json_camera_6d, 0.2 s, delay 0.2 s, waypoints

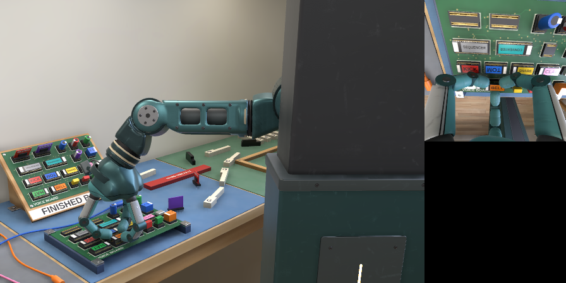R -178 183 930, -1 95 30, 94 -9 33, 21, tips 0 -20 135, 15 9 136, -16 9 137. Base. Camera 469, 2 -96 -28
{"arm": {"position": [-0.178, 0.183, 0.930], "rotation": [-0.342, -0.283, 0.896, 0.940, -0.093, 0.329], "gripper": 0.021, "thumb": [0.000, -0.020, 0.135], "index": [0.015, 0.009, 0.136], "middle": [-0.016, 0.009, 0.137]}, "base": [0.000, 0.000, 0.000]}

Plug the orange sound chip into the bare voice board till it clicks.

{"arm": {"position": [-0.177, 0.187, 0.931], "rotation": [-0.346, -0.283, 0.894, 0.938, -0.095, 0.333], "gripper": 0.006, "thumb": [0.000, -0.021, 0.135], "index": [0.013, 0.007, 0.134], "middle": [-0.012, 0.007, 0.134]}, "base": [-0.001, 0.000, 0.000]}
